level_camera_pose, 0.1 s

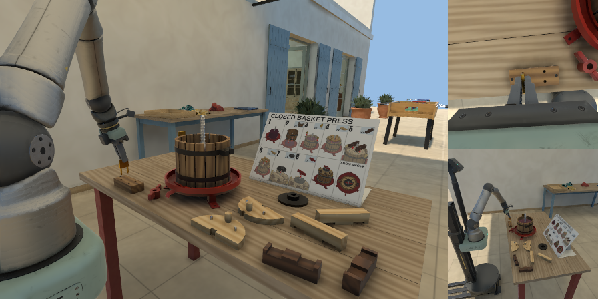R -374 251 911, 20 95 23, 75 0 -66, 5. Base. Camera 361, 0 23 97, 100 -1 0
R406563478520595523575500434005 B500500500

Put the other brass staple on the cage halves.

R412555476520595523575500434000
